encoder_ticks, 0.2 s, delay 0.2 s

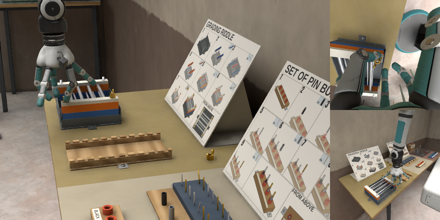R joints 7 35 134 -1 10 -134, 409 -40 101, 0 0 -100, -61 79 0, 37, tips 0 -28 147, 113 -37 129, 16 21 147, -16 21 146, -113 -36 129. Torso joints 861. Base. Camera 145 -1547 578, 34 88 -33, 93 -37 -1
2123,2452,3572,2040,2166,529,37,0,-28,147,113,-37,129,16,21,147,-16,21,146,-113,-36,129,861,0,0,2048

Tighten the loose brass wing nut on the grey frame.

2126,2474,3531,2043,2188,508,37,0,-27,147,112,-37,130,16,21,147,-15,21,147,-113,-36,130,861,0,0,2048
